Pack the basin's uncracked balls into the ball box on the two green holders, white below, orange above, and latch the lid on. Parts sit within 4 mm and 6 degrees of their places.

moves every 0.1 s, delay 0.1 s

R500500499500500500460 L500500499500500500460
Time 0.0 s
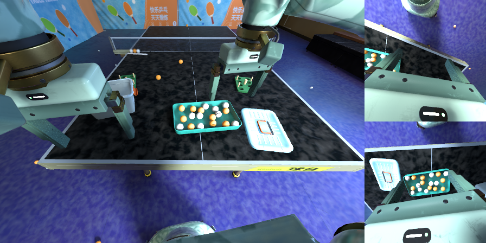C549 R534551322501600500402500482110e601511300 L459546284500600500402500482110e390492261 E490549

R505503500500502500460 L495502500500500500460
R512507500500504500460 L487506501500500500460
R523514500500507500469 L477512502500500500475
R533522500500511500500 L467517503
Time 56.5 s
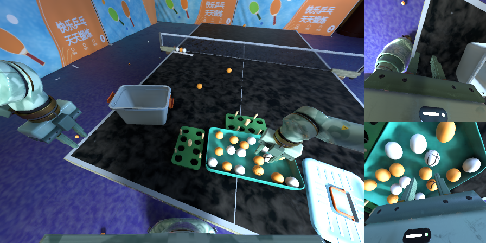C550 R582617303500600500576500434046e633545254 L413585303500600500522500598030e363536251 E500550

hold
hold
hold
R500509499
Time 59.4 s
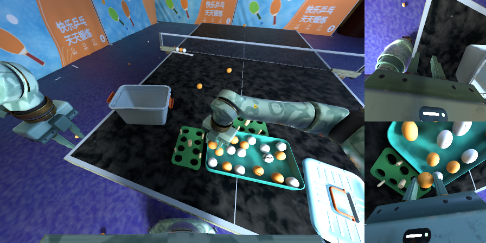C550 R528610314501600500576499434038e597554295 L412585303500600500522500598030e363536250 E500550

R446500511
R450506510
R457512508
R473523505
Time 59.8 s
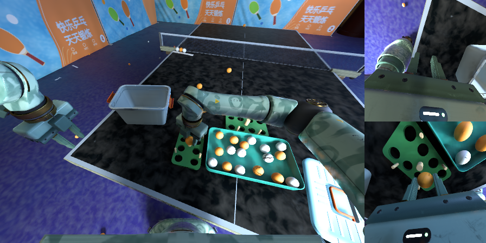C550 R505611319501600500576499435038e575555303 L412585303500600500522500598030e363536250 E500550

R488532503
R498533501
R501526500
R501515500
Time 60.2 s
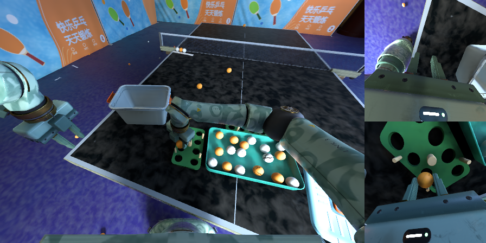C550 R497623320501600500576499434038e566562302 L412585303500600500522500598030e363536250 E500550

R500506500500500500507
hold
hold
R501500500
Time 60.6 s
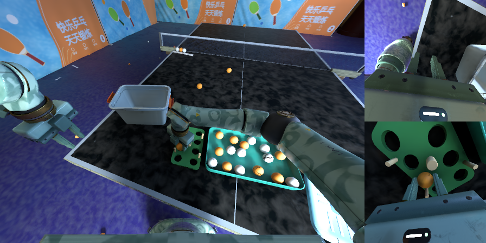C550 R497627320501600500576499435038e566564301 L412585303500600500522500598030e363536250 E500550

hold
hold
hold
hold
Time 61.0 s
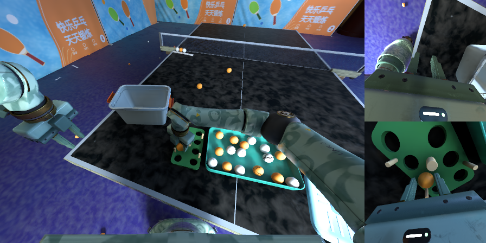C550 R497627320500600500576499434045e566564301 L412585303500600500522500598030e363536250 E500550

R500489499
R501477499
R508465499
R518461497500500500506
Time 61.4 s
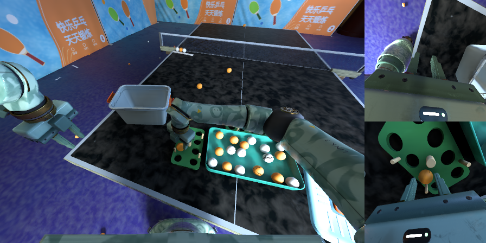C550 R498621320500600500576500434045e567562302 L412585303500600500522500598030e363536250 E500550

R535474494
R548491492
R555501492
R556504491
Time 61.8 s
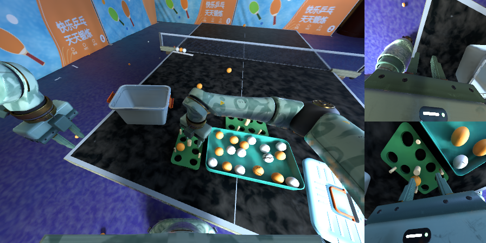C550 R513612318500600500576500435051e581555301 L412585303500600500522500598030e363536250 E500550

R556506491
R553507491
R542508492
R528509495
